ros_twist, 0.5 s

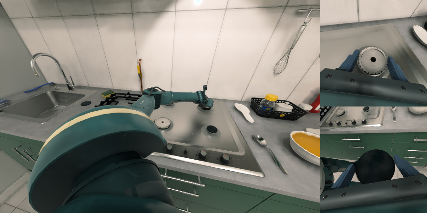R 319 -239 168, 29 73 -61, 93 -37 0, 100. L 687 514 47, 76 29 -59, 35 -94 -2, 72. Base. Head 62 33. Camera 71 79 460, 39 74 -54, 88 -47 0

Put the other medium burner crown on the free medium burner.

right_twist: {linear: {x: 0.000, y: 0.000, z: 0.000}, angular: {x: 0.00, y: 0.00, z: 0.00}}
right_gripper: {position: 0.090}
left_twist: {linear: {x: 0.007, y: -0.001, z: -0.035}, angular: {x: 0.00, y: 0.00, z: 0.00}}
left_gripper: {position: 0.062}
cmd_vel: {linear: {x: 0.000, y: 0.000}, angular: {z: 0.000}}
head: {pan: 0.00, tilt: 0.00}
